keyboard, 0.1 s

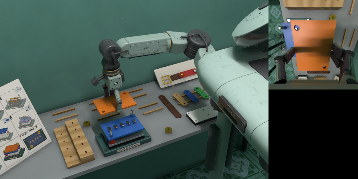R -123 838 1133, -1 100 1, -40 -1 91, 104. Base. Camera 1774, -3 57 82, 100 5 0

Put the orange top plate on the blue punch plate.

> d7 f6 s17 x13
